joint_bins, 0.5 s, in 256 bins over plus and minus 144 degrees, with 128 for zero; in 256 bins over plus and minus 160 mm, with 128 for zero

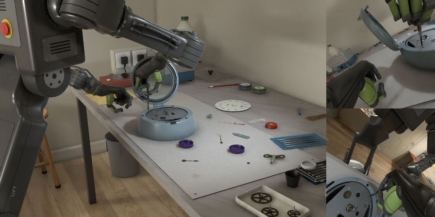R joints 59 24 -71 74 103 -95 -101, 410 -77 122, -6 6 -100, -85 53 9, 0, tips 17 35 106, 19 53 108, 6 45 62, -10 43 56, -22 42 50. L joints 44 43 -92 103 -17 -37 97, 450 78 25, 22 -29 -93, -91 29 -31, 3, tips 17 -34 107, 18 -60 107, 6 -43 74, -10 -40 66, -21 -39 59. Torso joints 471. Base. Camera -620 -997 554, 73 60 -33, 62 -78 -4

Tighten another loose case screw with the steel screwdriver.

131 124 125 124 127 122 119 1 128 128 128 128 128 128 128 128 128 128 128 128 128 128 128 128 128 128 128 128 128 128 8 128 128 128 128 128 128 128 128 128 128 128 128 128 128 128 128 128 128 128
